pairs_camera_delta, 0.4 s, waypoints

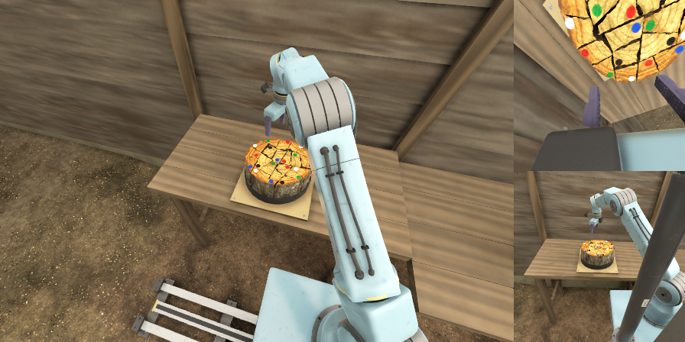R 86 -178 770, 1 62 78, -63 61 -48, 72. Base. Camera 733, 0 -62 -79

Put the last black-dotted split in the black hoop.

position x=+37 y=-60 z=-12 rotation rx=-0.1 ry=+0.0 rz=+0.0 | base forward=+0 left=+0 turn_left=+0.0
